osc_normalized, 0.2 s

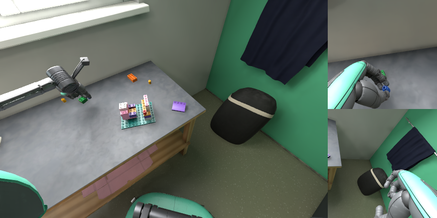R 380 -298 355, 1 0 -100, 100 0 1, 28, tips 16 17 107, 16 76 108, 7 43 74, -10 40 66, -22 40 59. L 516 492 79, 25 -7 -97, -32 -95 -1, 7, tips 15 -34 124, 24 -56 126, 6 -56 125, -11 -43 56, -22 -42 51. Base. Head 12 40. Camera 175 18 507, 59 16 -79, 20 -98 -5

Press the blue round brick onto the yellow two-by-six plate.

[0.000, 0.000, 0.000, 0.000, 0.000, 0.000, 0.42, 0.000, 0.000, 0.000, 0.000, 0.000, 0.000, 0.000, 0.000, 0.000, 0.000, 0.000, 0.000, 0.000, 0.000, 0.000, 0.029, -0.223, 0.028, -0.008, -0.003, -0.291, 1.00, 0.000, 0.000, 0.000, 0.000, 0.000, 0.000, 0.000, 0.000, 0.000, 0.000, 0.000, 0.000, 0.000, 0.000, 0.000, 0.000, 0.000, 0.000, 0.000, 0.000]
